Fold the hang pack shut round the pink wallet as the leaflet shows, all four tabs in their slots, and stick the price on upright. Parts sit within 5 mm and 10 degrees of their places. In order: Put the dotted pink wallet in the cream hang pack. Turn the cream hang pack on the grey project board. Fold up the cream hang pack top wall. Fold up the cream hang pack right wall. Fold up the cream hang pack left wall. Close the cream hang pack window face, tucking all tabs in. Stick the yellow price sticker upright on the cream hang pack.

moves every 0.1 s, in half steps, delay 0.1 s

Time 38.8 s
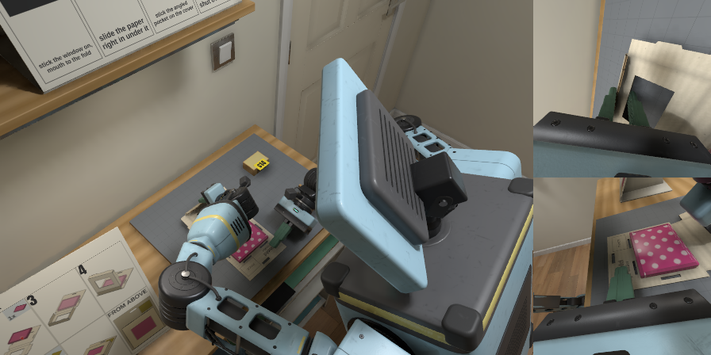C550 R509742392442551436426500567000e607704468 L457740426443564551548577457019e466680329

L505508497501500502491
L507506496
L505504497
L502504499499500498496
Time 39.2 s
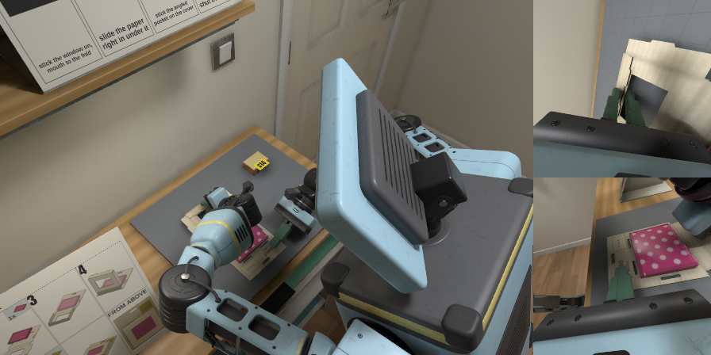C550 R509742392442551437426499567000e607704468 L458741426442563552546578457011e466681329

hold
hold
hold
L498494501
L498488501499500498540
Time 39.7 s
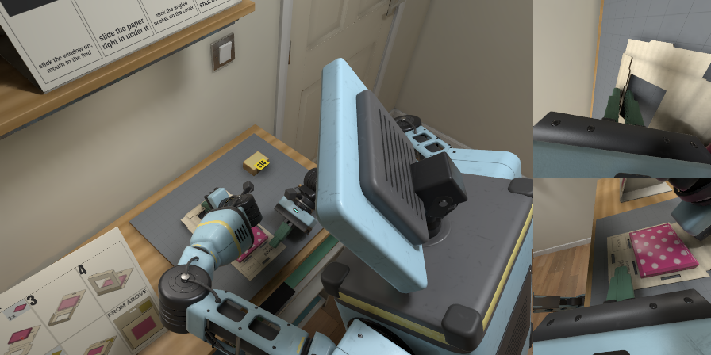C550 R509742392442551436426500567000e607705468 L459741425442563552547577457010e466681329

L498480501496500493540
L498476501488500488540e499468503
L499474498483500482527e501460506
L501472497480496474500
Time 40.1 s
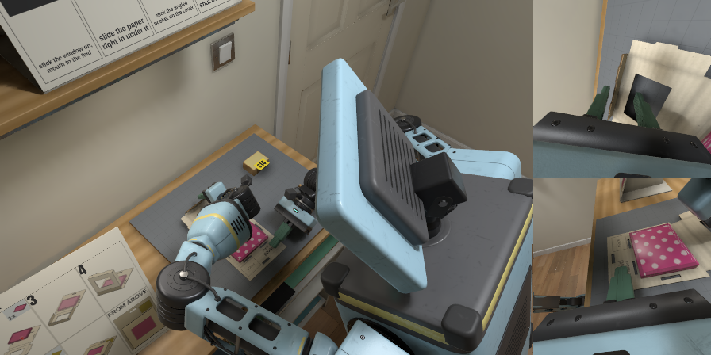C550 R509742392442551436426500567000e607705468 L459736425448571547553570452056e466675329

L499472494490478467500
L497478488501456462500
L494490478505444460500
L493498472506442459500
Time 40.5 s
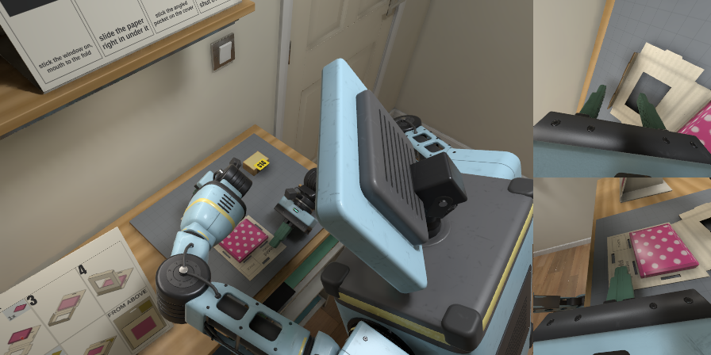C550 R509742392442551436426499567000e607705468 L459732423457583535576554465056e466673330

L491504468507442461500e493508483
L491506468507442461500e493508483
L489504469507444461500e491510480
L491504468507444461500
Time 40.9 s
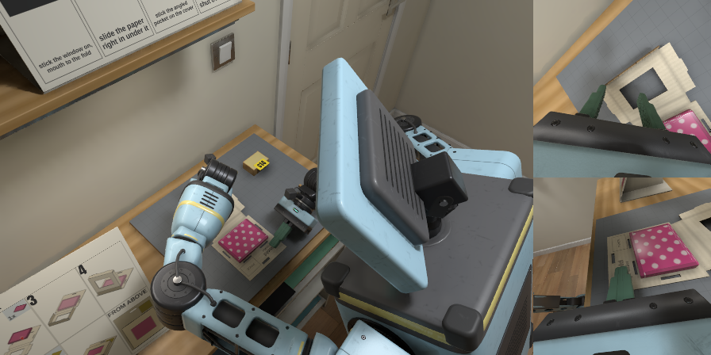C550 R509742392442551436426499567000e607704468 L457732415473593524596525510056e464676326

L491504468507442461500
L493504472507442461500
L493508476507444461500
L493512481507446464500
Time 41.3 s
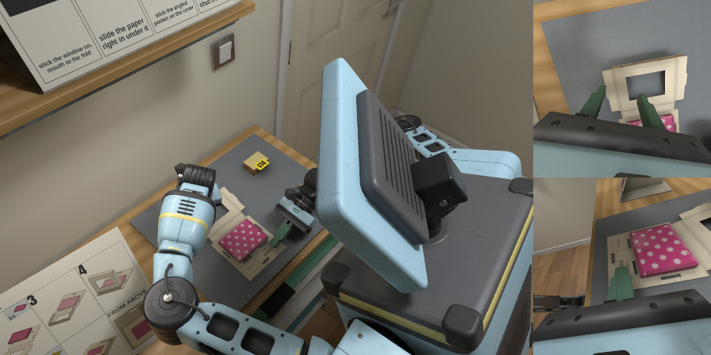C550 R509742392442551436426500567000e607704468 L456733409489597522588500547056e463679321

L493532488505456469500
L491546496505468476500e498526489
L493536500502482487500
hold
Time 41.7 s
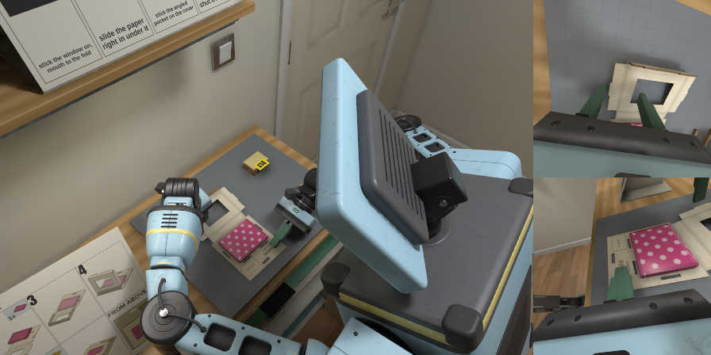C550 R509742392442551436426500567000e607704468 L454740407502597524569481570056e462685318

L499502503
hold
L498504504
L490508511499502505500
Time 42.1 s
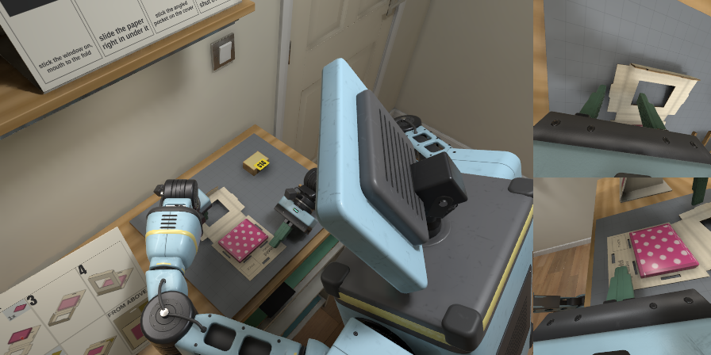C550 R509742392442551436426500567000e607705468 L454740407502597524568481571056e462685318

L485512518495502512500
L488518519
L494524513
L494520506
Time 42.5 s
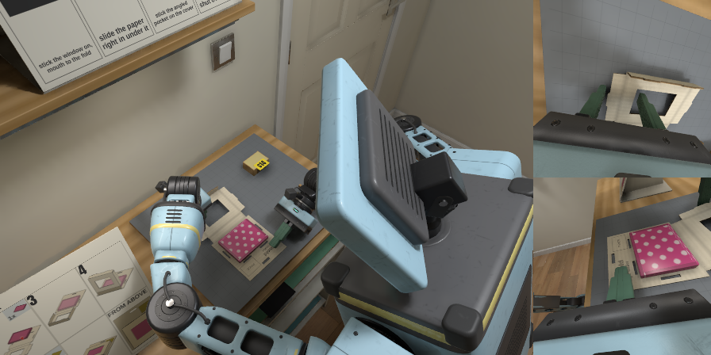C550 R509742392442551436426500567000e607705468 L452744410497598522570486571056e464686322

hold
L497506502500500500486
hold
hold
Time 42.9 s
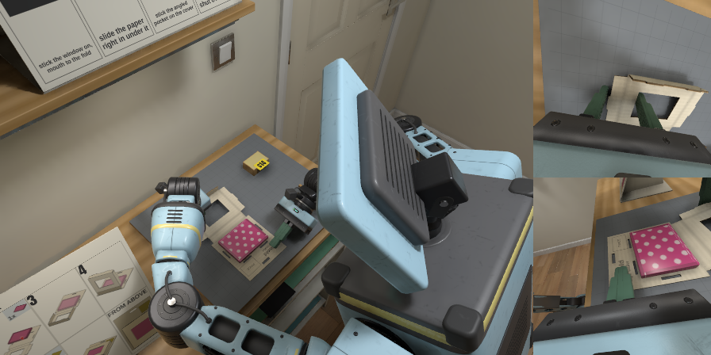C550 R509742392442551436426500567000e607705468 L452744410497598521569487571045e464686323

hold
L499504503496498505500
L499500503487496517500
L501496502481494523500
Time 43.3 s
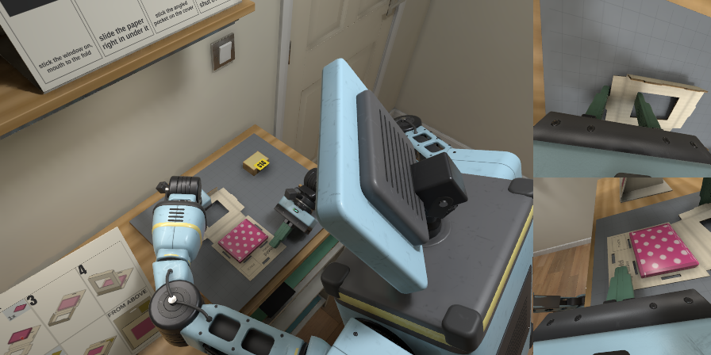C550 R509742392442551436426500567000e607705468 L452744410491598517569494572045e465685325

L501492502483496522500
L500494500487496517500
L502494499489496516500
L502494499483494519504
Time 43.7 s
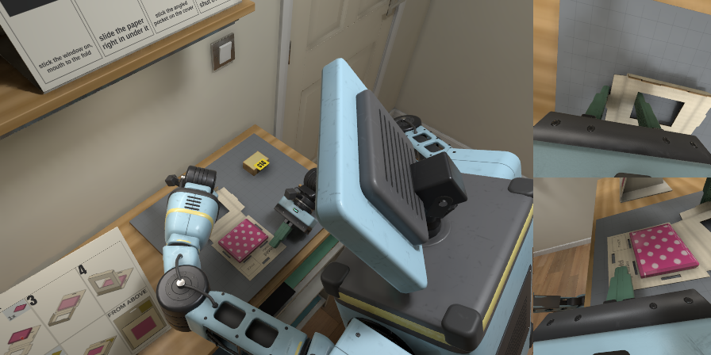C550 R509742392442551436426500567000e607705468 L452743410479597508567509574045e466682329

L503492501480492526500
L505492501477492528492
L505492501472490528504e542484559
L505496504475490524490e544488560
